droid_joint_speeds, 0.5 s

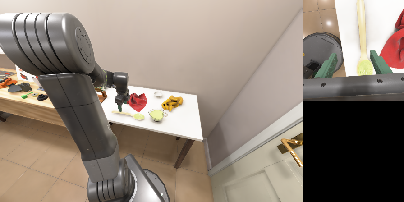R joints 31 23 97 11 56 -70, 406 -245 137, 15 9 -98, 54 -84 0, 70. Torso joints 435. Base. Head -42 42. Camera -107 -57 643, 55 -50 -67, -67 -74 0

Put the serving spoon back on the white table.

[-0.05, -0.15, 0.07, -0.01, 0.08, 0.07, 0.37, 0.000, 0.000, 0.000, 0.000, 0.00, 0.00]
